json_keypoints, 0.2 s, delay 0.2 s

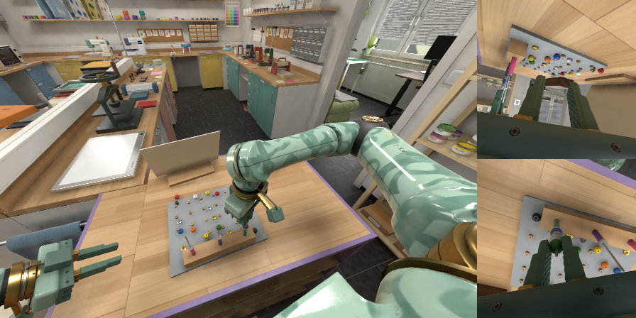R 335 -152 141, 0 1 -100, -41 91 0, 16. L 403 185 112, 21 -79 -57, 97 26 -1, 30. Base. Head -25 41. Camera 136 -36 552, 69 -32 -65, -43 -90 0
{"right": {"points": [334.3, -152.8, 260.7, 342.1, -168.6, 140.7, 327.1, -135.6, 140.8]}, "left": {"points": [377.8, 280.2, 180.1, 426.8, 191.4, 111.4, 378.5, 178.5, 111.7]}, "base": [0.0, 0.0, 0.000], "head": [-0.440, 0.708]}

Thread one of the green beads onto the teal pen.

{"right": {"points": [334.2, -152.8, 260.4, 344.1, -173.0, 140.3, 325.0, -131.0, 140.5]}, "left": {"points": [377.8, 280.3, 180.0, 426.8, 191.4, 111.3, 378.5, 178.5, 111.7]}, "base": [0.0, -0.1, 0.000]}
